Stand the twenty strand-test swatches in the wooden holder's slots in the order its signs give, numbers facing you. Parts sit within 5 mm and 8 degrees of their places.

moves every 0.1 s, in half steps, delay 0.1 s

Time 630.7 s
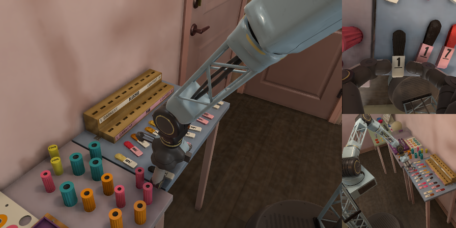C537 R504660389495598520543484589023t500475658i530623658m500522660r470624657e561498332

R488480508480500491500r500501499
R483484511477498491500r500505496
R485490510480498491500r500505496
R492494505487500494500r500502498
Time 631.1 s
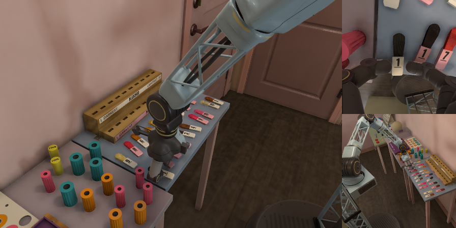C537 R502656390500600507541494591023t500475658i530624657m500522660r470624658e556493345

hold
hold
Rr500502498
R500502500r500503497
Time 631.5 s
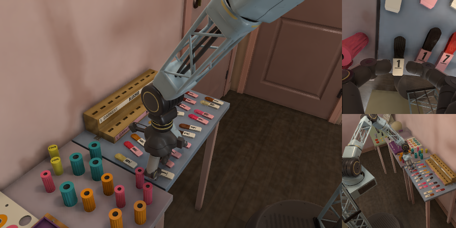C537 R501656390502600503541497591024t500475658i530624657m500522660r470622659e555493347

R501508502
R503514501
R502518499
R500518500
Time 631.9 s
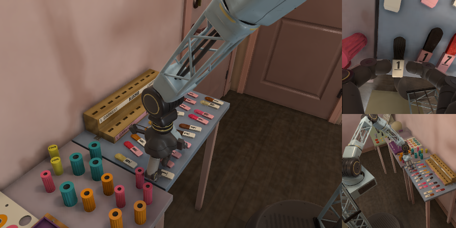C537 R501659390502600503541497591024t500475658i530624657m500522660r470622659e554495347

R500514500
R500510500
hold
hold
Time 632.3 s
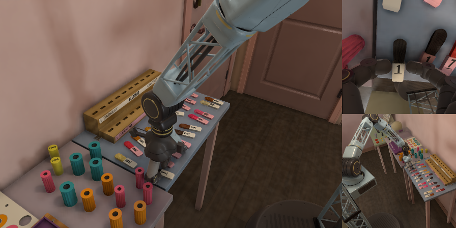C537 R501661390502600503541497591024t500475658i530624657m500522660r470622659e553496348

hold
Rt500502500m500498500r500503498
R500500500502500499500t500505500m500495500
R500500500503500498500t500505500m500495500
R502500499504500500500t500504500m500495500
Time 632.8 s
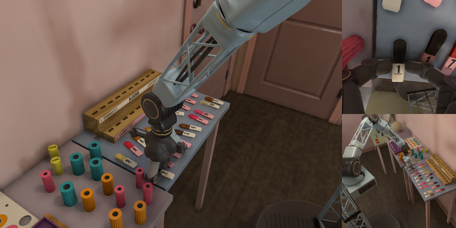C537 R501661390502600504541495591017t500478658i530624657m500519660r470624657e554497346

R500498500504500500500t500499500m500499500
R500498500503500498500t500500499i500498502m500496498r500498502
R499498498503500498500t500501498i500495505m500495497r500494505
R499496498504500500500t500503498i500493506m500494497r500493506
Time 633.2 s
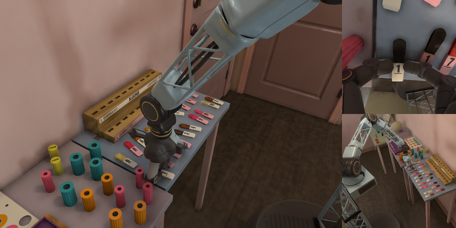C537 R501661390503600507541492591015t500478658i530623658m500517660r470623659e555498343

R500494500t500504498i500492506m500494497r500492506
R501490502504498502500t500505498i500492506m500493497r500492506
R501482502505498508500i500492506m500492497r500492506
R502474499509500518500i500492505r500492505
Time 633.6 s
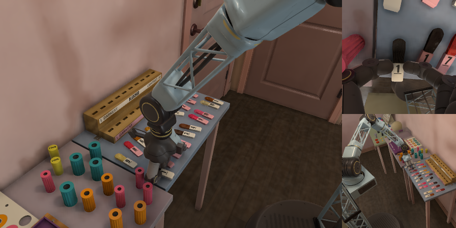C537 R501658390501599510541491591015t500478658i530613666m500517660r470613666e557496341

R499466503512500526500i500492505r500492505
R494460509515500531500i500492505m500492496r500492505
R491462513515500526500i500492505r500492505
R490466514511500521500i500492504r500492504e510454522
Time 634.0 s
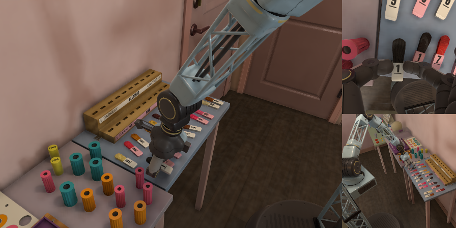C537 R500650392481596519543490590015t500478658i530603672m500517660r470603672e561484342

R488470515509500518500e500454545
R489470516511500517500i500496502r500495502e489446583
R482466521512500519500i500496502r500496502e486446604
R475462523511500521500e490456595
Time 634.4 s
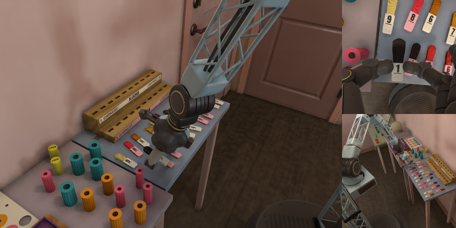C537 R497644396469591527544488589015t500478658i530597676m500517660r470596675e559474357

R467460523511500524500e494468573
R458458532513500527500e492480562
R444454546516498532500e490490554
R430456554517498534500
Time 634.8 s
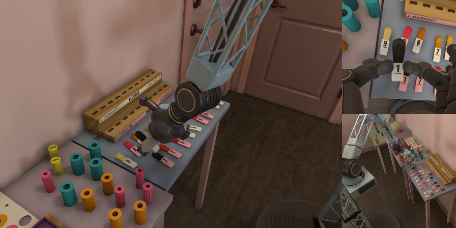C537 R487634403451580536546489588015t500478658i530595677m500517660r470594676e558469371

R424462556517498537500
R422472560517500537500
R420480564518500536500
R419488562519498537500
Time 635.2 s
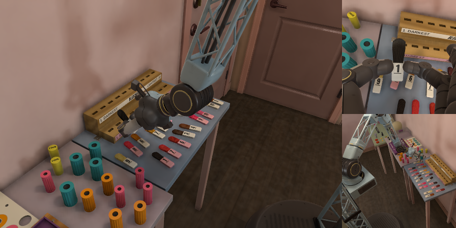C537 R469627416433560544548489587015t500478658i530595677m500517660r470594677e553475377

R420496561519498537500e462580508
R424502559518498536500e462592503
R426506555519498537500e463600502
R434508549519498537500e464608504
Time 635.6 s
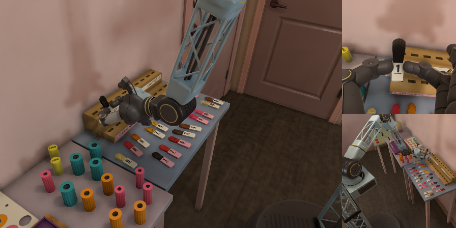C537 R452626429420534550550491586015t500478658i530595677m500517660r470594677e545493379

R444512543518498536500e469610501
R455510534518500536500
R466510524516500532500
R476508518513498525500
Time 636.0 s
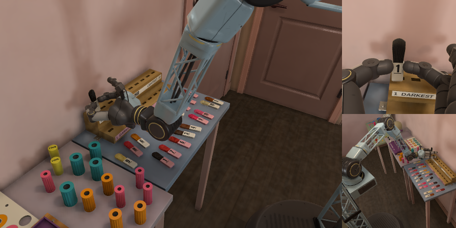C537 R442627436415507552551492585015t500478658i530595677m500517660r470594677e540514380

R486506511508498516500
R493504504505500508500
R498502501
hold
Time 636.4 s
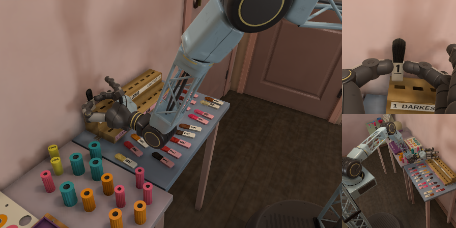C537 R440627437414498552552493585015t500478658i530595677m500517660r470594677e539522380

hold
R503512508500498500500
R505522516
R504520514
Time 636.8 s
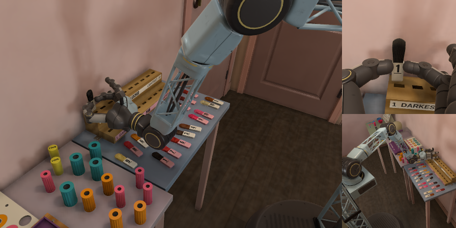C537 R440630439414498551551492586015t500478658i530595677m500517660r470594677e539524381

R500510504
R502510499
R500514500
R501514502
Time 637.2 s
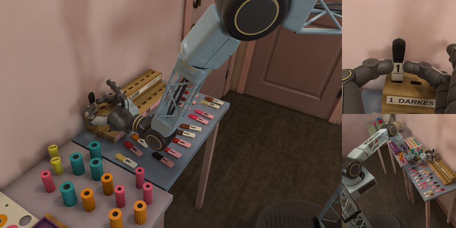C537 R440633440414498551551492586015t500478658i530595677m500517660r470594677e538527382

R501512502502500499500
R500508500
R500506500
R501504502
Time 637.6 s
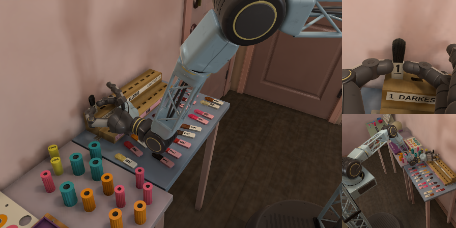C537 R440635440414498551551491586015t500478658i530595677m500517660r470594676e538528382

R501504502
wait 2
Rt500504498m500494497
R503502501500498500500t500501499m500498499
Rt500499500m500501500
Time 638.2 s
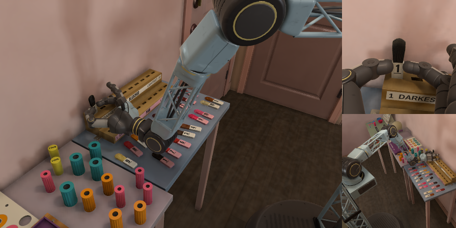C537 R440635440414498551551491586015t500478658i530595677m500516660r470594677e538528382

R503502501498498501500
Rt500499500m500502500
R501502502t500498500m500502500
Rt500496500m500504500
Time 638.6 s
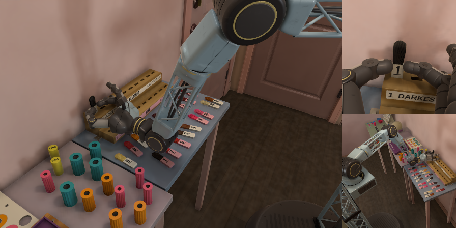C537 R441635440413498550550491586017t500477658i530595677m500518660r470594677e538528382

Rt500497500
R504502500
R508502497r500501499
R515498493497500495500
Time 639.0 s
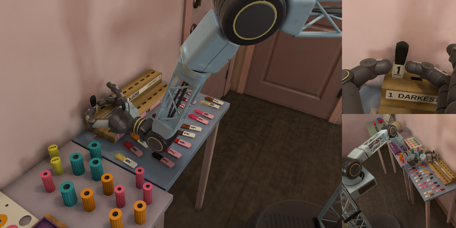C537 R441635440413498550550491586023t500475658i530595677m500521660r470593677e538528382

R526494488494500487500r500502499
R536488486490500478500
R548486490489500472500t500501500i500512493m500501500r500512494e513404491
R557484496488500467500i500517491r500520489
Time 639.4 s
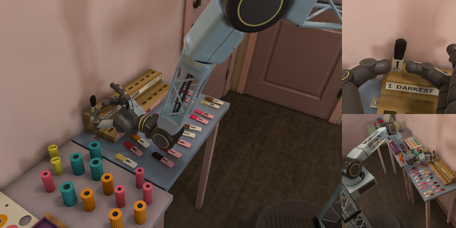C537 R447634437414511549548489587024t500474658i530595676m500521660r470596676e540514380

R564486504487500465500i500520488r500520488
R571488514486500464500t500501500i500516489r500516489
R576494522486500464500i500512490r500511491
R579496527486498464500i500509493r500508494
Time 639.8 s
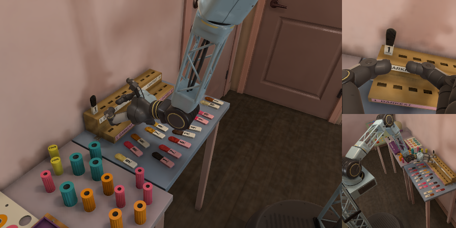C537 R462632438420537547544485588023t500475658i530617663m500522660r470618663e544493385

R580500532486498464500i500506495e526420540
R580504532486498464500
R579508530486498464500r500501499
R575514532486498464500i500502498
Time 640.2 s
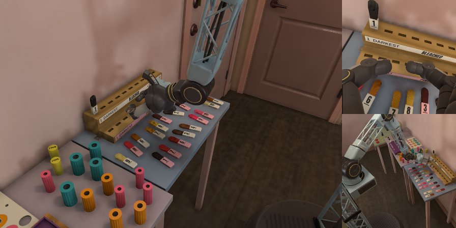C537 R479633444431560541539483591023t500476658i530622659m500522660r470624658e550478394

R573520536486496464500i500504496
R570526538485496465500i500504496
R562530541484496465500
R557534544484496465500i500504496
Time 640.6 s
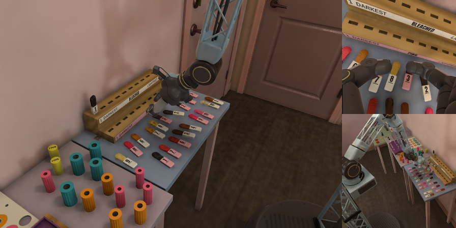C537 R495638451448579532532483593023t500476658i530622659m500522660r470624657e554471409

R550534549484496465500
R544536550484494465500
R539536553483494466500
R530534550483494466500
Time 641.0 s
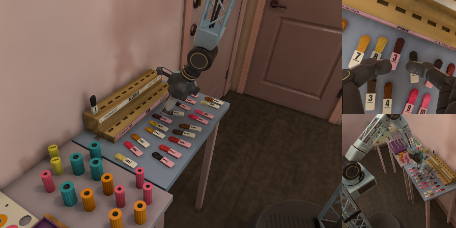C537 R506646461468592521525486596023t500476658i530622660m500522660r470624657e557472427

R523530547483496466500
R517528537484496468500
R510522527484496472500
R506516517488496477500
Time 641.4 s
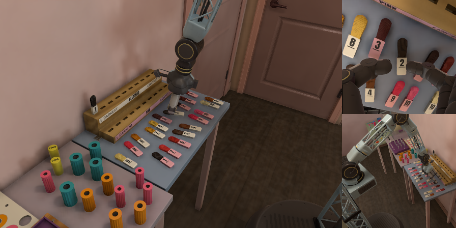C537 R511652469491599509519493598023t500476658i530622660m500522660r470625657e559478441

R503508508492496484500e502522529
R500504504495498492500e502514518
hold
hold
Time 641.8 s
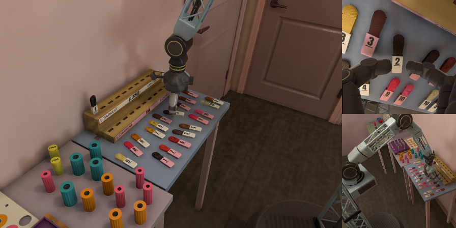C537 R512654471501600503517497599023t500476658i530622660m500522660r470625657e559481445

hold
R499502498
R501510497
R500520496
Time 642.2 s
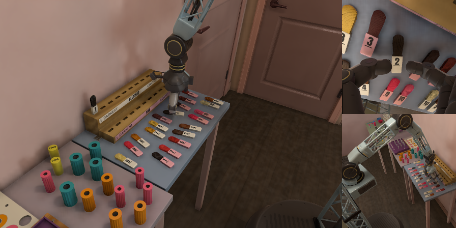C537 R512654471501600503517497599023t500476658i530622660m500522660r470625657e558482445

R498524497
R499524498
R500520500
R500512500
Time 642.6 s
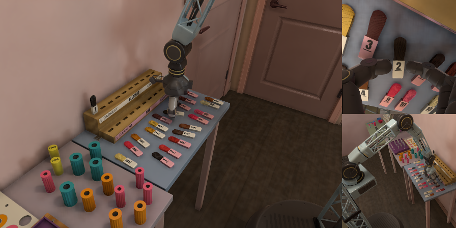C537 R512660470501600503517497599023t500476658i530622660m500522660r470625657e557486445

R500506500
hold
hold
hold
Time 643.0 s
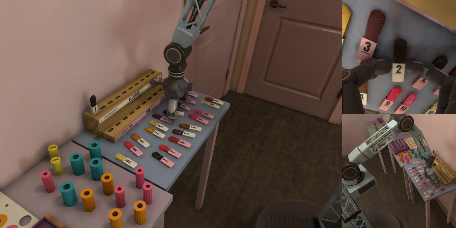C537 R512661470501600503517497599023t500476658i530622660m500522660r470625657e556487445

R502500499502500499500t500503500i500503497m500496500
Rt500505500m500495500
R499500498504500500500m500495500
Rt500504500m500494500
R499498498504500500500t500499499i500503497m500497498
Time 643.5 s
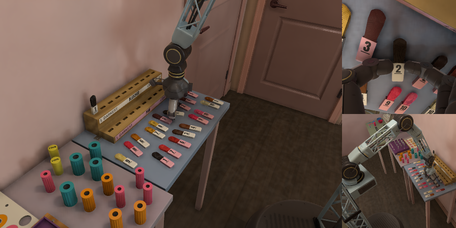C537 R512661470501600505517495598016t500479658i530621660m500519661r470625657e555487443

R500498500504500500500t500501498i500501499m500495496r500496503
R500498500504500500500i500499501m500495497r500493506
R500496500504500500500t500504499i500497503m500494498r500492506
R500494500t500505498i500495504m500494498r500492506
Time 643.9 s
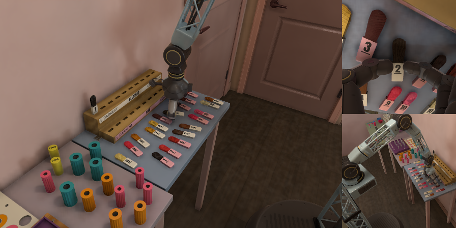C537 R512660470501600508517492598015t500478658i530619662m500517660r470620661e554486439

R500492500504500502500i500494505m500493497r500492506
R501486497505502508500t500506497i500494505m500492496r500492505
R497478492508502516500i500494504r500492505
R494470490511504524500i500495503r500492505
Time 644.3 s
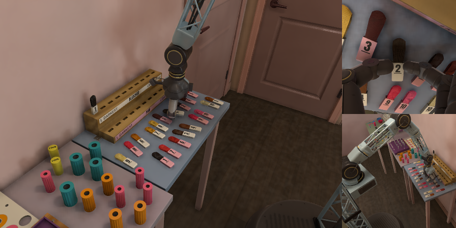C537 R512659470499599510518490598015t500478658i530613666m500517660r470611667e554484437

R488466484514506529500i500496502r500492505
R476458477516506532500i500494503r500492505
R468452473516504532500i500493504r500491504
R459450469516504532500i500493504
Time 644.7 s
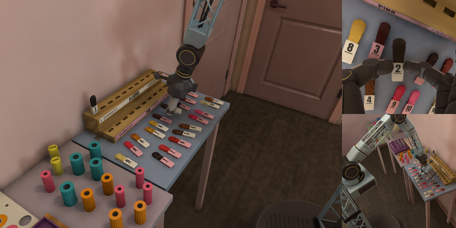C537 R507650466477595522525484596015t500479658i530605671m500517660r470601674e555474423

R450450470514504534500i500493503r500496502e491484408
R442450469514504534500e489494409
R438452471514504534500i500496502r500499501
R434456476516504535500
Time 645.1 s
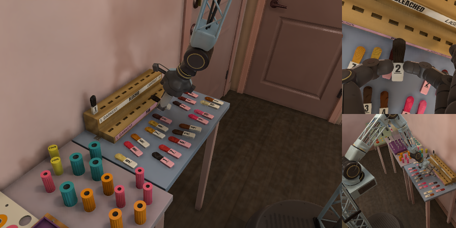C537 R497640461458585531531481593015t500479658i530597675m500517660r470596676e554472410

R431464478516504535500
R428472477514504534500
R428476477513504535500
R428482480514504536500e478554443
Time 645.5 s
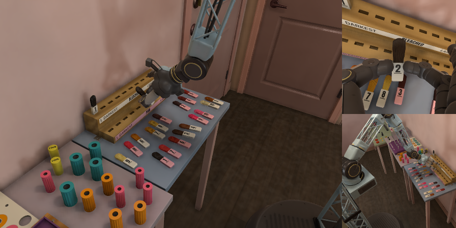C537 R480630455438567541539481590015t500479658i530596676m500517660r470595676e550477393

R428490480514502536500e474566445
R425498477513502535500e474576452
R427504478513502535500e474584460
R432508482512502537500e474590467
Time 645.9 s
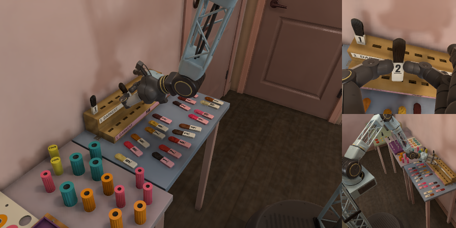C537 R464628451424545548545483588015t500479658i530596676m500517660r470595676e545492382

R437508483512500537500
R445510488514500536500
R455512493513500535500
R467512497510500534500
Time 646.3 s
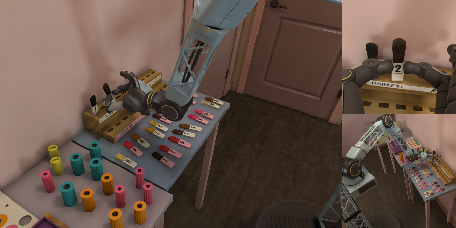C537 R451628448416519551550488586015t500479658i530596676m500517660r470595676e541511378

R477510501511498531500
R485508503508498523500
R492506503504500514500
R497504502502500506500
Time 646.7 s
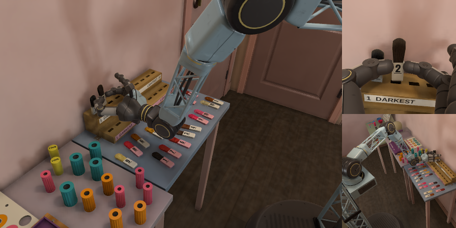C537 R446630448414500551551492586015t500479658i530596676m500517660r470595676e539524379

hold
R501500502
R501500502e500506493
Re500506493
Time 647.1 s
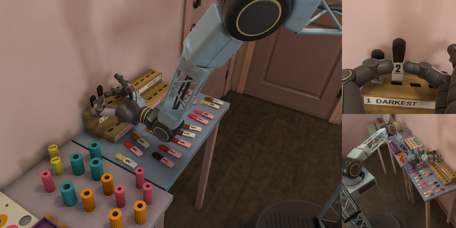C537 R446630449414498551551493586015t500479658i530596676m500517660r470595676e539525379

hold
hold
R499506498500502500500
R497512499500504500500
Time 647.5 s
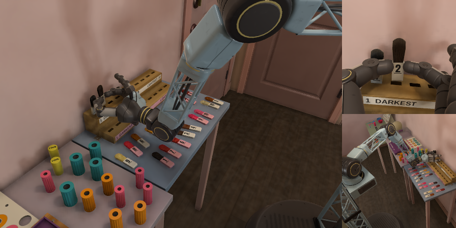C537 R446630449414498552552493585015t500479658i530596676m500517660r470595676e539526378

R497516499500504500500
R499514503
R501512502
R500512500502500499500
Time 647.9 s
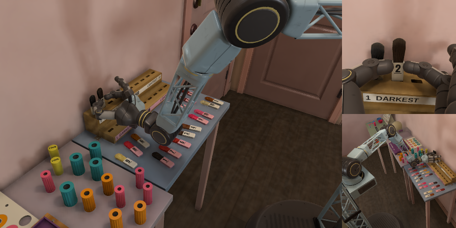C537 R446634449415498553553493584015t500479658i530596676m500517660r470595676e539529379

R500510500
R502506499502500499500
R503504501
R501504502
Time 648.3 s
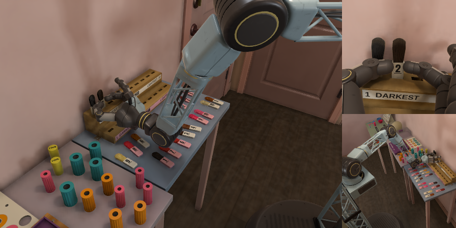C537 R446635449415498553553491584015t500479658i530596676m500517660r470594677e539530379

hold
hold
R503502501498498501500t500503499i500499500m500496499
Rt500500499i500499500m500499500
Rt500499500i500501500m500501500
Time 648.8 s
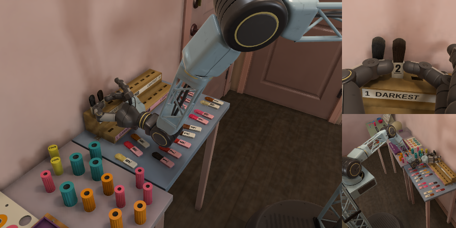C537 R446635449415498553552490585015t500478658i530595676m500517661r470594677e539530379

Ri500501500
Rt500498500m500502500
Rt500498500m500502500
Rt500497500m500503500
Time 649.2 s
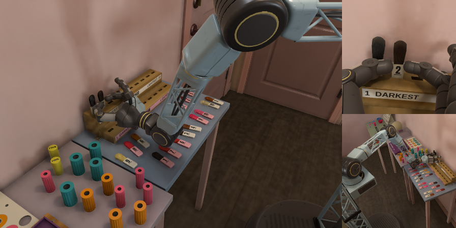C537 R446635449415498553552490585018t500477658i530596676m500518660r470594677e539530379

Rm500503500
R504502500
R511502495
R522500490495500496500
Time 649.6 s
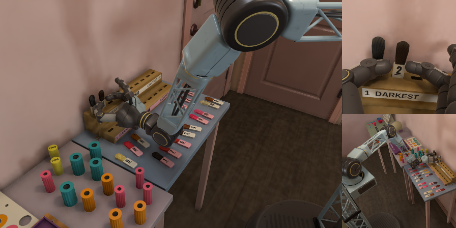C537 R447635448415498552552490585023t500475658i530596676m500521661r470594677e539530378

R536496482492500488500
R550490475490500480500
R564484471485500474500i500508496r500509496e515404479
R576482470483500470500t500501500i500516491r500517491
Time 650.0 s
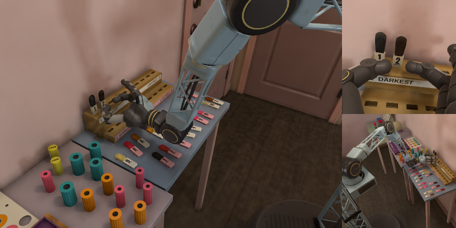C537 R457634443415514552551489586023t500475658i530598676m500521661r470596676e540515375

R581486471484500468500i500517490r500519489
R583488478484500465500i500514490r500515490
R586492483484500465500i500511491r500513490
R589496483483500466500i500511491r500511491e529408512
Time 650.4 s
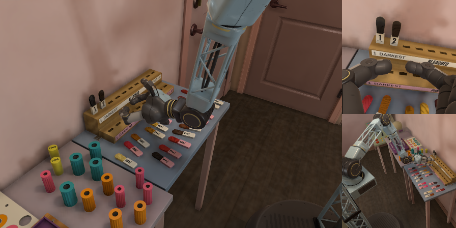C537 R475632438422539548547487587022t500476658i530616664m500521661r470617664e546493375

R589500483483500466500
R587504484484500465500
R587508484484500465500
R585514488483498466500i500501499r500501499
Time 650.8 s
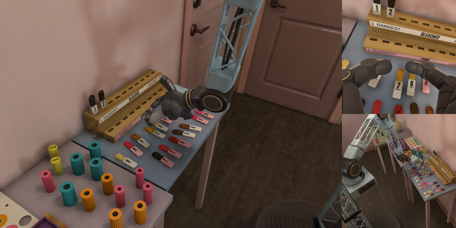C537 R494633434434562542544486589022t500476658i530624658m500521661r470624658e552477379

R579520490482498464500e522448541
R572526497482498464500e517460541
R564530499483498466500e511470550
R555534505483498466500e508478561
